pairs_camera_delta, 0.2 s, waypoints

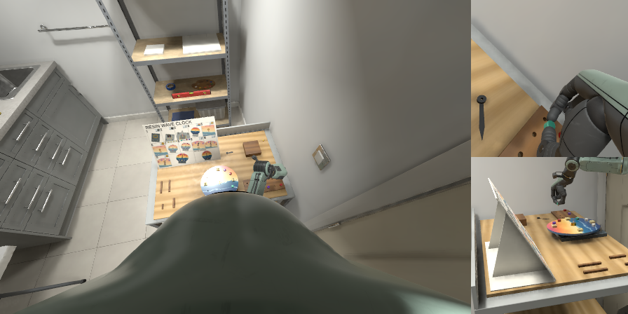R 233 117 983, 0 52 85, 92 -33 20, 2, tips 22 41 128, 25 69 131, 8 54 76, -13 51 67. Base. Camera 968, 0 -53 -85

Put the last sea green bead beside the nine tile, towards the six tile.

position x=-43 y=+2 z=-15 rotation rx=-0.2 ry=-0.1 rz=+0.0 grip=-2 thumb thumb_x=+1 thumb_y=+8 thumb_z=-3 index index_x=+1 index_y=-9 index_z=-4 middle middle_x=+0 middle_y=-1 middle_z=+0 ring ring_x=+0 ring_y=+0 ring_z=+0 | base forward=+0 left=+0 turn_left=+0.0
